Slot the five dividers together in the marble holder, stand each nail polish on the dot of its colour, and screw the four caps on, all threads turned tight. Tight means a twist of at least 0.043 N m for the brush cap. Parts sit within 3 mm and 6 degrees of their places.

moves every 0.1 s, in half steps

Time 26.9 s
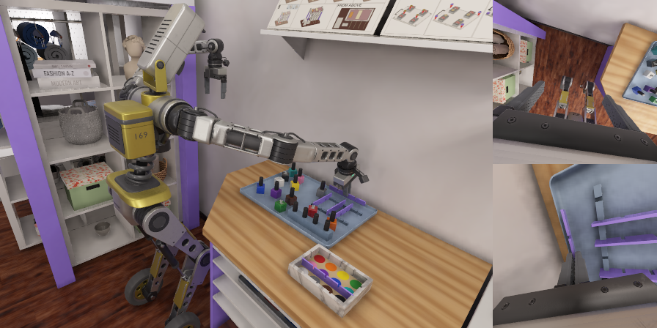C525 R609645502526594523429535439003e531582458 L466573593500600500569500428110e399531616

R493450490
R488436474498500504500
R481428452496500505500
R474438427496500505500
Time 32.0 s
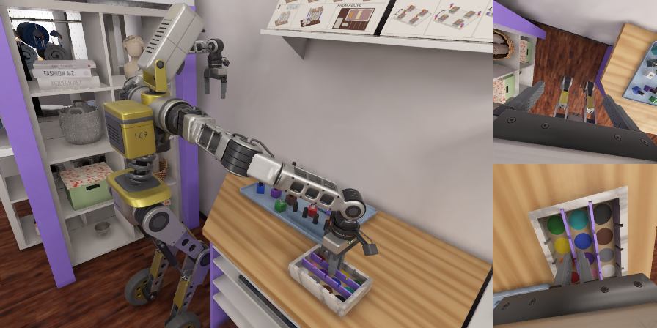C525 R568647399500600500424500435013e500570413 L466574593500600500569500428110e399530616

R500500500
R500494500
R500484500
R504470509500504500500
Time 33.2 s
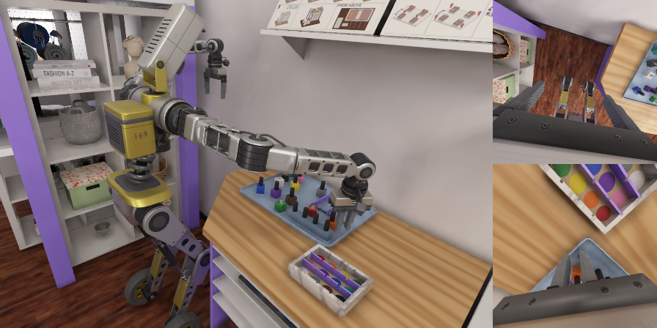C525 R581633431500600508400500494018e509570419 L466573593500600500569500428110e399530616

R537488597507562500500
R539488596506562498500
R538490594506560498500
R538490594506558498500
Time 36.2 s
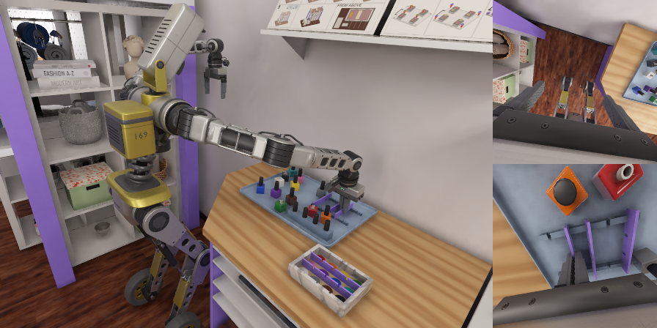C525 R599648476513599511434500576003e526578443 L466573593500600500569500428110e399530616

R498442494
R496424485
R489416466
R483422443
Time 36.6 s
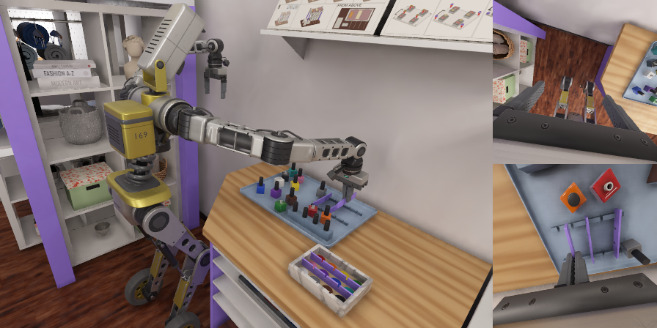C525 R598633472513599511434500576003e524574438 L466574593500600500569500428110e399530616

R475442419
R471466404
R469488398
R469502398
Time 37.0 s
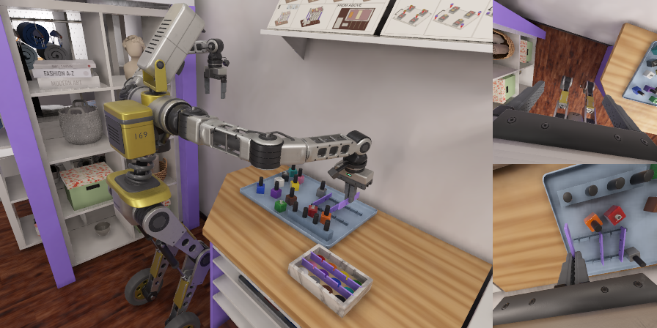C525 R591625453513599511435500576003e515571426 L466573593500600500569500428110e399530616

R470512395
R470516395
R470516395e460498463
R468516397e461500467
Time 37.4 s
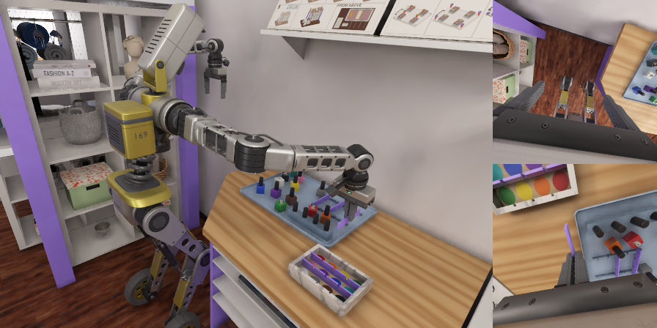C525 R584628430513599511434500575003e506570417 L466574593500600500569500428110e399531616

R469516398e465502473
R471518397e470502480
R470520395
R469520398
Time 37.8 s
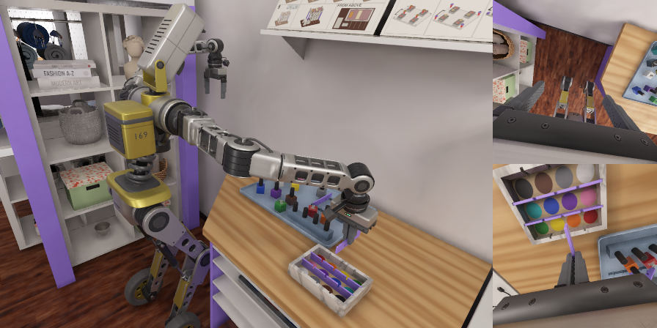C525 R577632408513599511434500576003e499571412 L466574593500600500569500428110e399531616

R470522403
R473526410
R481528434
R490526460
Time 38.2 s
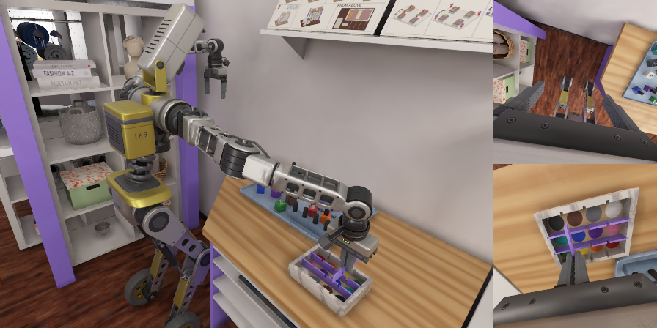C525 R571637390513598512434500576003e499572412 L466573593500600500569500428110e399531616

R496516481
hold
hold
hold
hold
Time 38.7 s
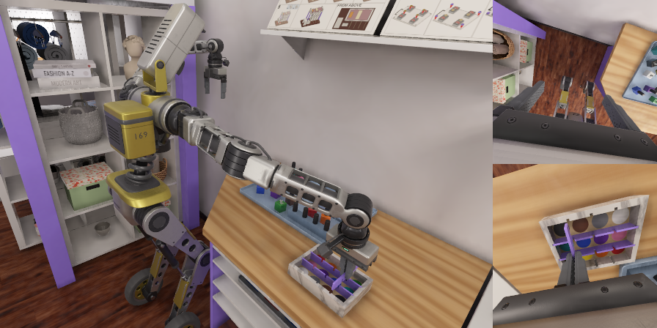C525 R571639388513599511434500576003e500572413 L466573593500600500569500428110e399530616

R497500500498500501500
R494502499495502506500
R494506499492502509500
R498508501495500506500
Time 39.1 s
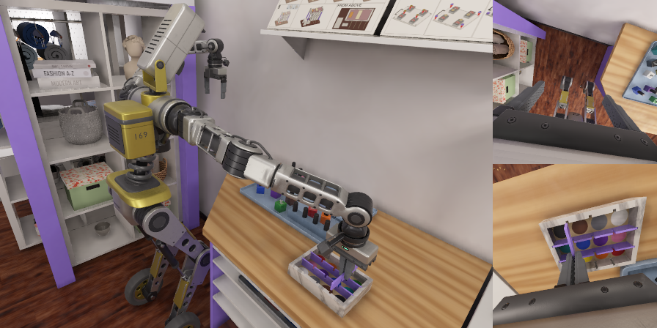C525 R570640388509599508435500576003e501572413 L466573593500600500569500428110e399530616

R498508501
R501506502
R501506502503500498500
R500508500505500494500
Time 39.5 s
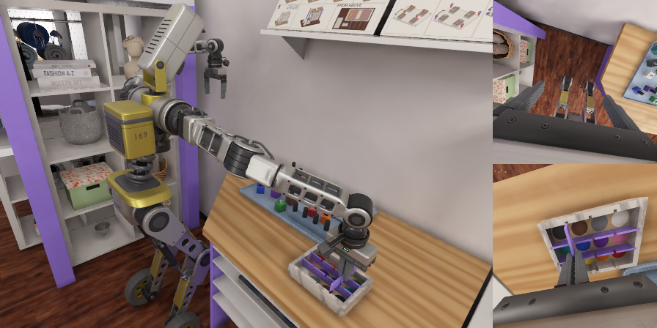C525 R570641388509599508435500576003e501572414 L466573593500600500569500428110e399530616

R500512500507500492500
R500514500504500495500
R500514500
R501510502
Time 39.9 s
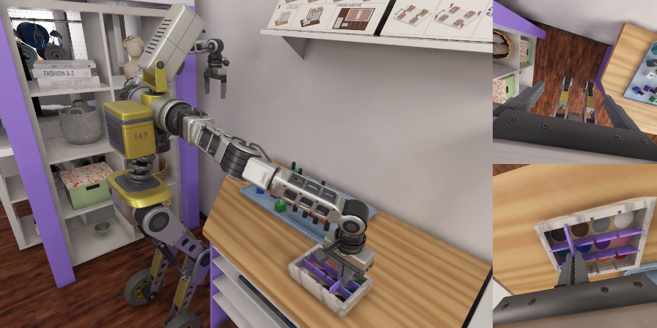C525 R570644388513599511435500576003e500573413 L466574593500600500569500428110e399531616

R500510500
R500512500
R500512500
R500512500
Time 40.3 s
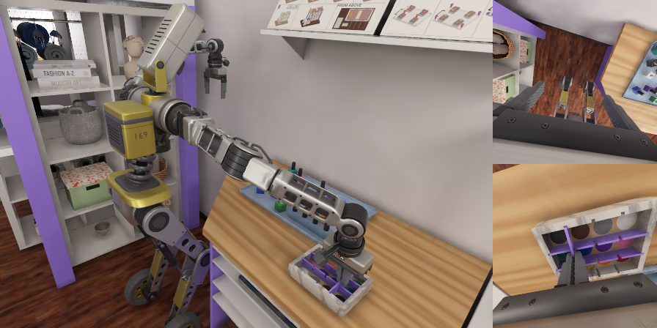C525 R570646388513599511435500576003e500573413 L466573593500600500569500428110e399531616

R500512500
hold
hold
R500500500500500500510
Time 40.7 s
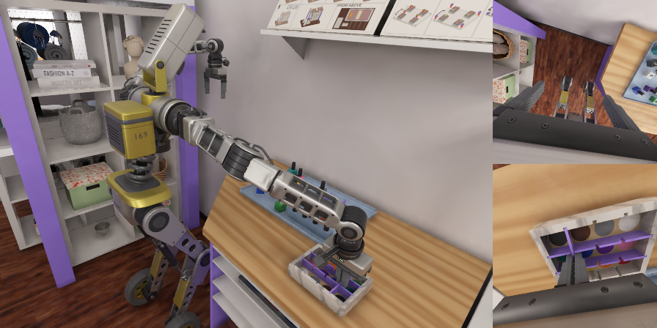C525 R570648388513599511435500576003e501574414 L466573593500600500569500428110e399531616

hold
hold
R500490500
R500476500
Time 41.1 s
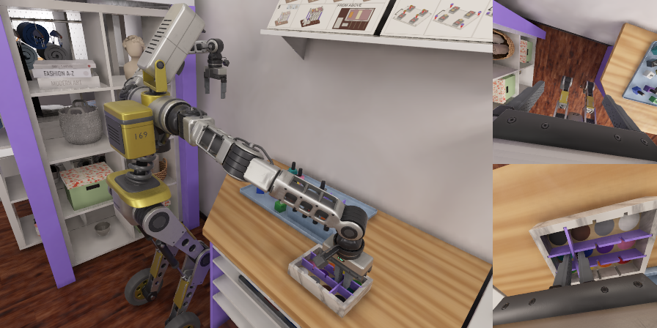C525 R570647388513599511435500576013e501574413 L466573593500600500569500428110e399531616

R503458510e484494489
R506444528501500502505
R513444555500500503500
R518456578497500502500
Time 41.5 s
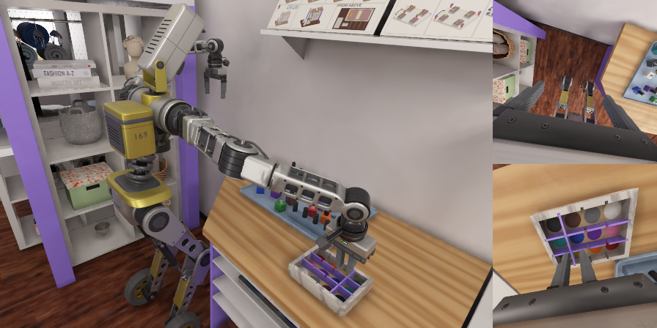C525 R571636394512599511435500576018e498571411 L466573593500600500569500428110e399531616

R523468595495500504500
R524478599496500505500
R523488602498498504500
R525494604498498504500
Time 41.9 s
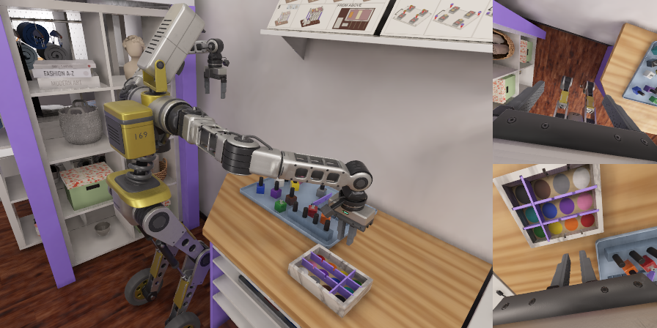C525 R577631415509599508435500576018e500569413 L466573593500600500569500428110e399530616

R525494604496500505500
R525494604496500505500
R525496601496500505500
R525496601
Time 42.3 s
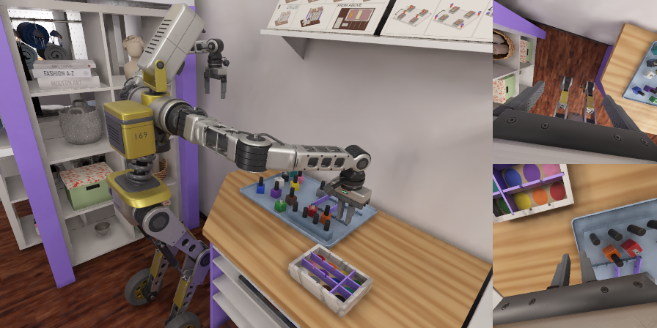C525 R583630437506600505435500576018e509570420 L466573593500600500569500428110e399530616

R523496602498500504500
R523494602496500505500
R523496602495500504500
R525498604497500502500e547502567 Le498500501
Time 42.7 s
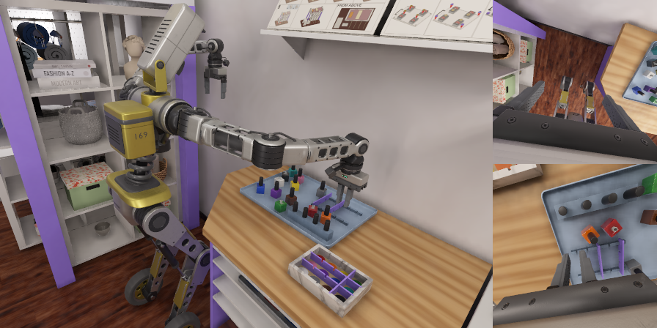C525 R588629459503600502435500576018e519573431 L466573593500600500569500428110e399530616

R524502599497498502500
R525504594497498502500
R518514574498500504500
R511518552
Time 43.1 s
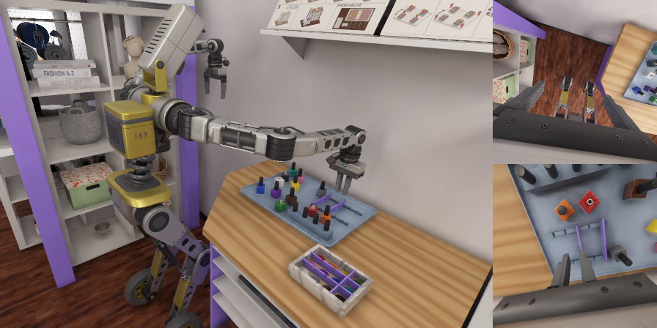C525 R593630478500600500434500575018e528574446 L466574593500600500569500428110e399530616

R506516528
hold
hold
hold
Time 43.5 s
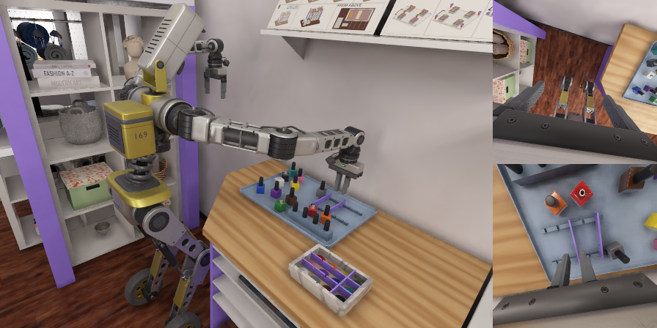C525 R594632482500600501434499575018e529574449 L466573593500600500569500428110e399530616

hold
R500530500
R498558501497500500500
R497568500
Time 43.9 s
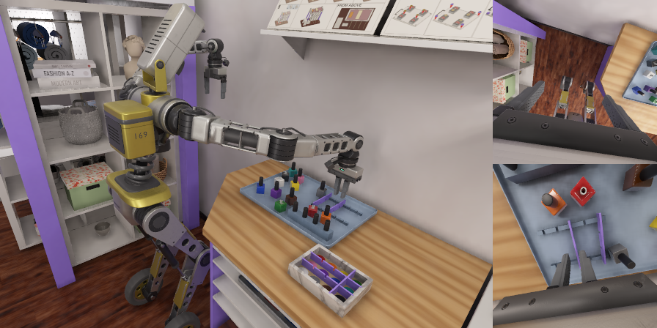C525 R594638482500600500434500575018e529576450 L466573593500600500569500428110e399530616

R500558500
R500544500
R500530500
R500516500
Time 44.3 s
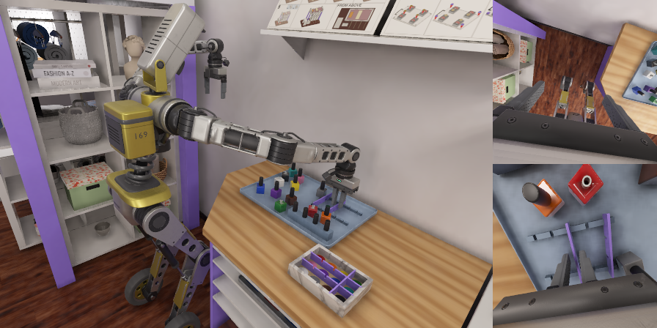C525 R594648482500600499434500575018e530580452 L466573593500600500569500428110e399530616

hold
hold
R500500500500502500482
hold
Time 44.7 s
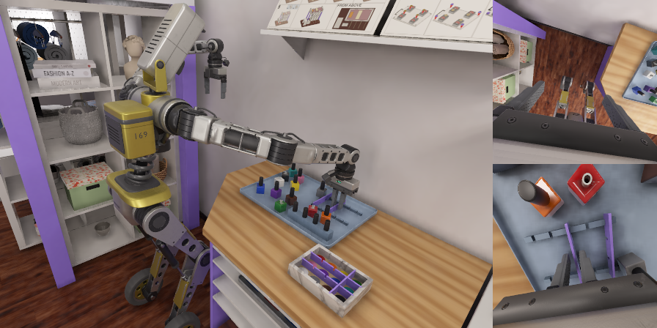C525 R594649482500600499435500576011e530580452 L466573593500600500569500428110e399530616

hold
hold
R500496500
R500484500
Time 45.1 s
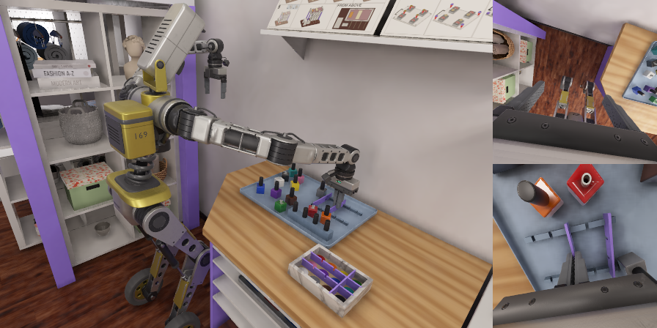C525 R594649482500600499435500576003e530580452 L466573593500600500569500428110e399530616

R500466497
R498444491
R494428482
R485426456
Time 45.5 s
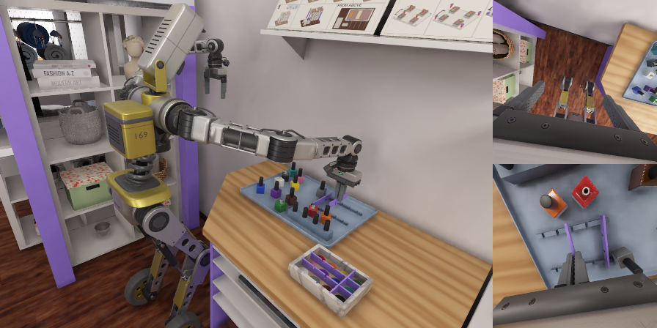C525 R593638480500600500435501576003e529576448 L466573593500600500569500428110e399530616

R476434431
R470454413
R468472407
R466488401
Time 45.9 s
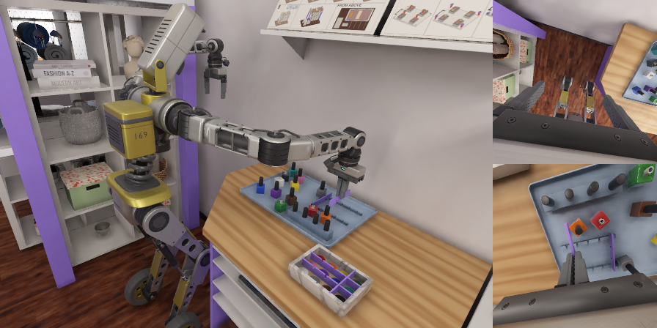C525 R587627463500600500435501576003e521572433 L466573593500600500569500428110e399530616

R467498398
R467504398
R468506399
R468506399
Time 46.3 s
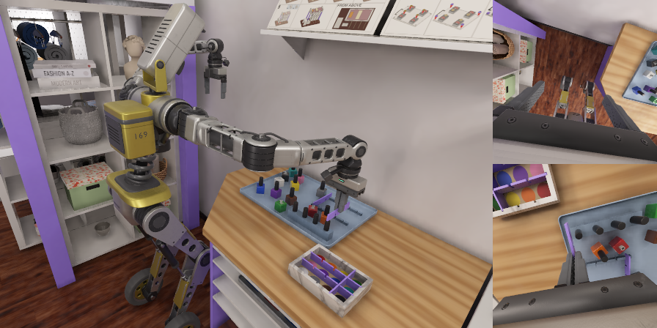C525 R579628441500600500435500576003e510570421 L466573593500600500569500428110e399530616

R467506398e451496457
R467508398e454502462
R468508399
R468512399
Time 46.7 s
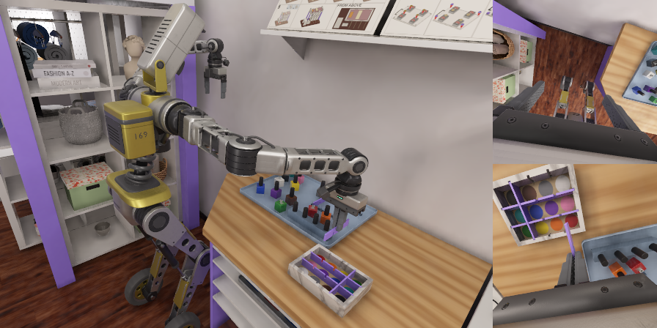C525 R572629419500600500435500576003e500570413 L466573593500600500569500428110e399530616

R466518401
R468524407
R472532416
R481536442
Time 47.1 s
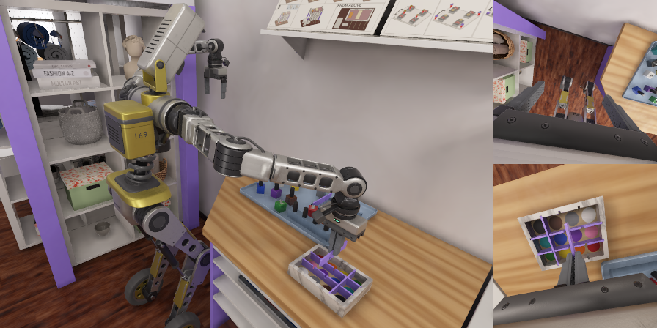C525 R565634399500600500435500576003e494569410 L466573593500600500569500428110e399530616

R492536469
R497522490
hold
R500500500
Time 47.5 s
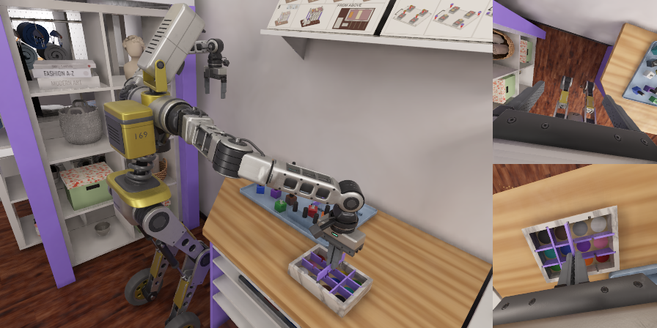C525 R564639395500600500435500576003e494570410 L466573593500600500569500428110e399530616

hold
R500500500
R500500500496500505500
R499502498492500509500
R500506500
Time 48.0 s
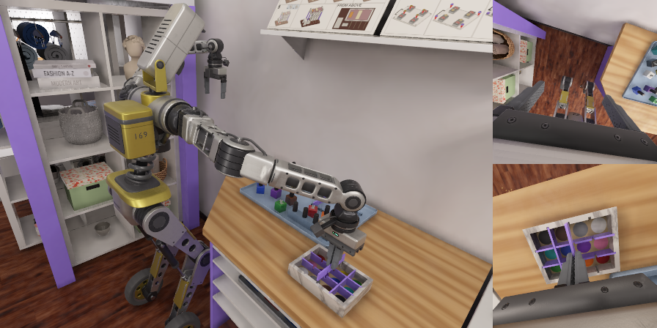C525 R564639395497600497435500576003e496569411 L466573593500600500569500428110e399530616

R500508500498500504500
R500506500
R501506502500500500500
R501508502504500495500
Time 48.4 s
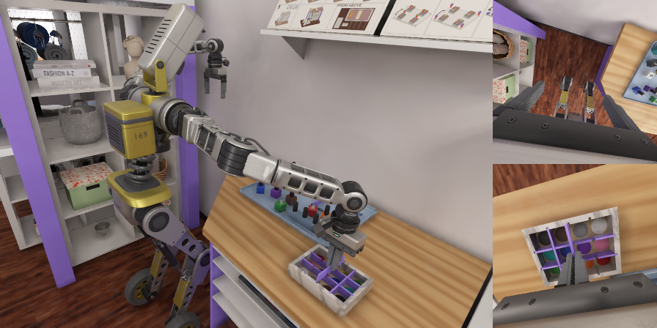C525 R564641395495600496435500576003e497570411 L466573593500600500569500428110e399530616

R500510500507500490500e482508489
R499510498507500492500
R499510498
R500512500
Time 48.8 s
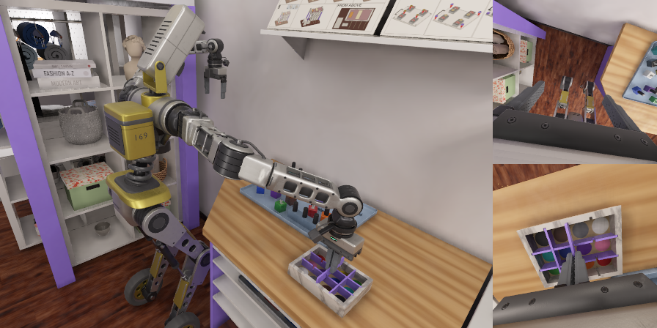C525 R564643395500600500435500576003e495571410 L466573593500600500569500428110e399531616

R500512500
R500512500
R500512500
R500514497
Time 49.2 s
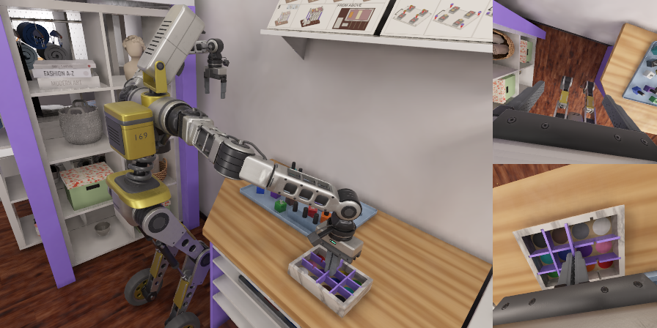C525 R563645395500600500435500576003e496571410 L466573593500600500569500428110e399531616

R499512498
R499510498499500498500
hold
hold
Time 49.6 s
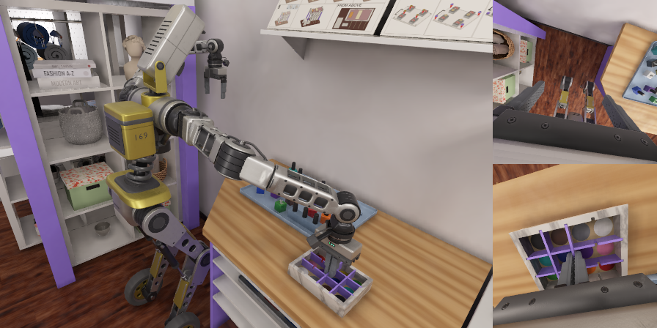C525 R563647395500600500435501576003e496571410 L466573593500600500569500428110e399531616

R500504497500500500510
hold
hold
R500498503
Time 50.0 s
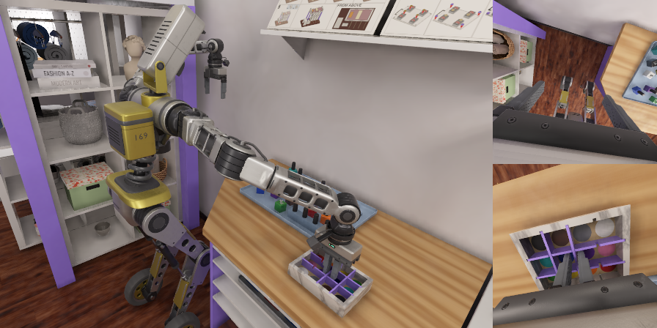C525 R563648395500600499435501576013e496571410 L466573593500600500569500428110e399531616

R500494503
R500484500
R501468504
R504450522
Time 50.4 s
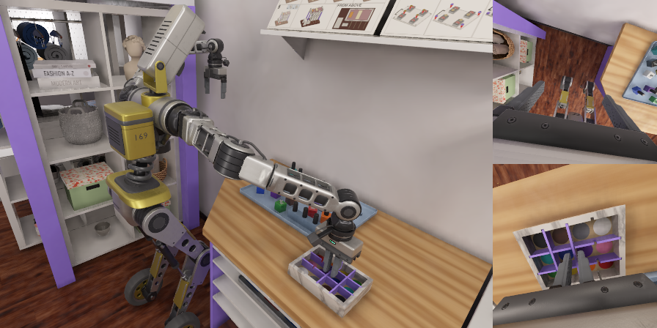C525 R564644395500600499435501576013e495571410 L466573593500600500569500428110e399531616

R508442544500500500505
R514450572e502496499
R518464594e511504504
R520476605
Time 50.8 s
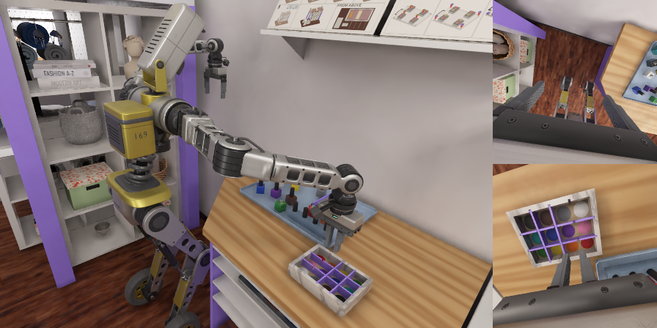C525 R566633410501600499435501576018e495569410 L466573593500600500569500428110e399530616

R520484605
R520490607501500502500
R521494609
R520496607
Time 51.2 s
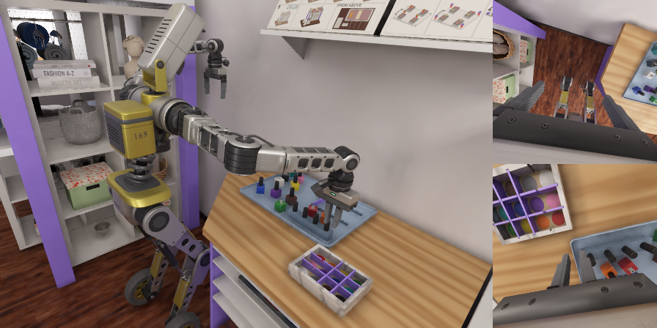C525 R571631433500600500435500576018e502569414 L466574593500600500569500428110e399530616

R520496607
R520496607
R520496607
R520496607
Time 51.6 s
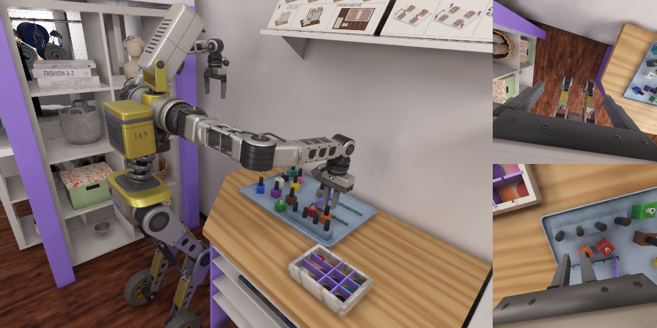C525 R576630456500600500435500576018e512571422 L466573593500600500569500428110e399530616

R521496606
R521498606
R519500606
R518504601
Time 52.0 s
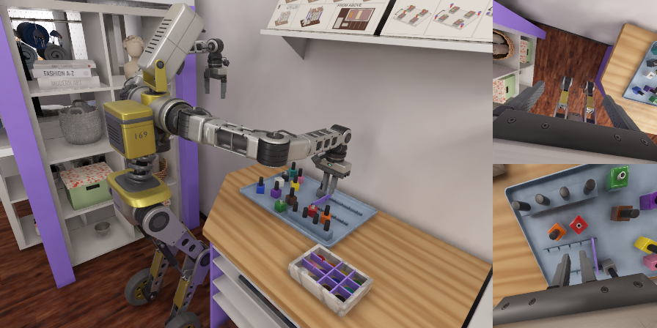C525 R581629478500600500435500576018e523573436 L466573593500600500569500428110e399530616

R517508590e536500565
R513516565
R510516540
R503512518
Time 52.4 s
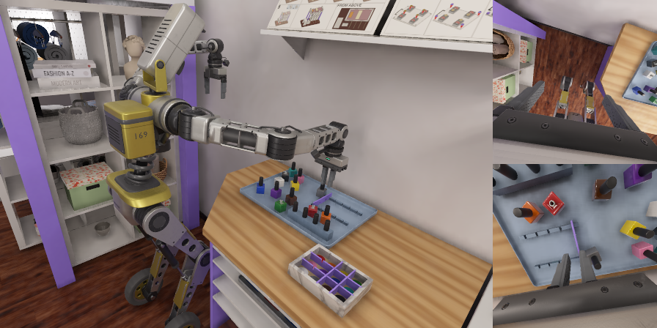C525 R584632493500600500435500576018e528574447 L466574593500600500569500428110e399530616

hold
hold
hold
R499528498
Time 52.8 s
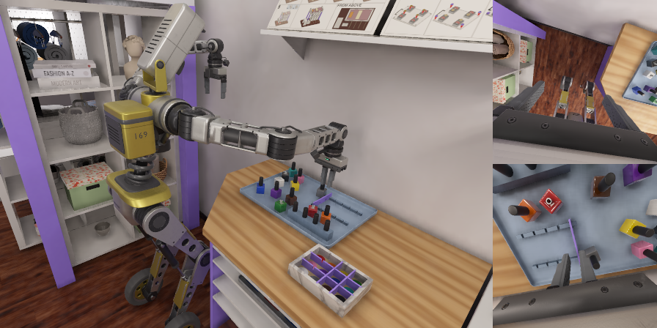C525 R584633494500600500435500576018e529574448 L466573593500600500569500428110e399530616

R496556498503498500500
R497566500
R500558500
R498544501
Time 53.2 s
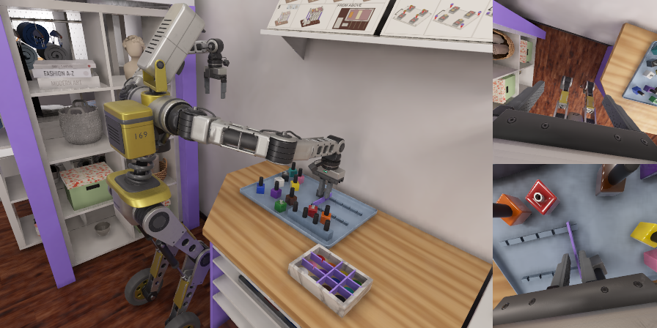C525 R583646494500600501434499575018e529578448 L466573593500600500569500428110e399530616

R498530501
R500516500
hold
hold
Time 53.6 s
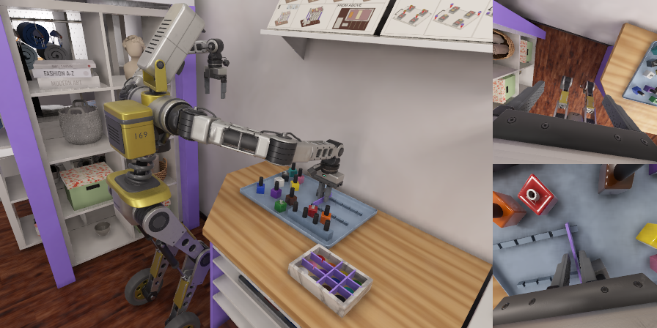C525 R583649494500600501434499575018e529579449 L466573593500600500569500428110e399530616

R500498500500500500482
hold
hold
R500500500
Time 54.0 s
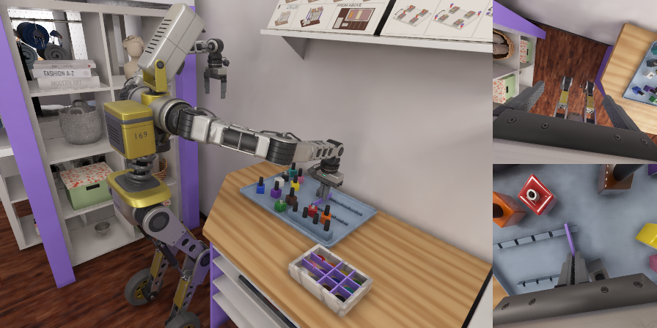C525 R583649494500600501434499575003e529579449 L466573593500600500569500428110e399530616

R500498500
R500484500
R500466497
R498442491
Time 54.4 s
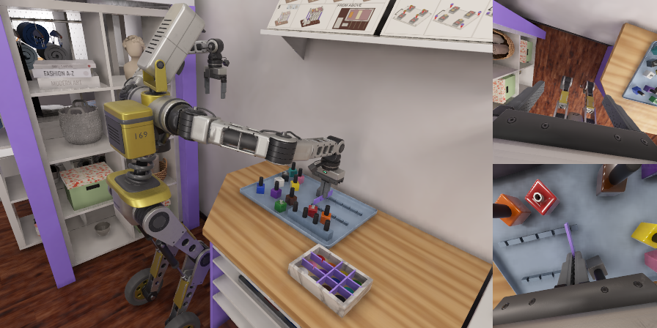C525 R583644493500600501434499575003e528578448 L466573593500600500569500428110e399530616

R495426479
R487422452
R480432425
R475450406
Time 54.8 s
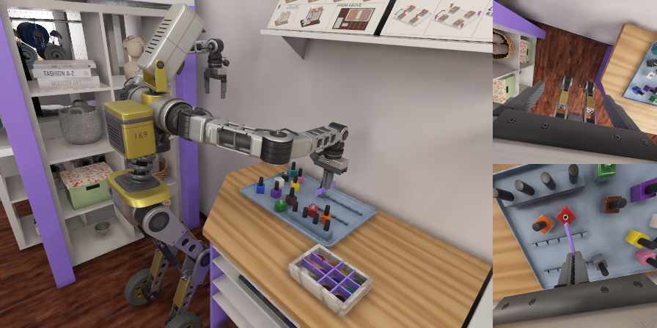C525 R580629481500600501434499575003e524573438 L466573593500600500569500428110e399530616

R474470397
R471486394
R470496393
R472500391
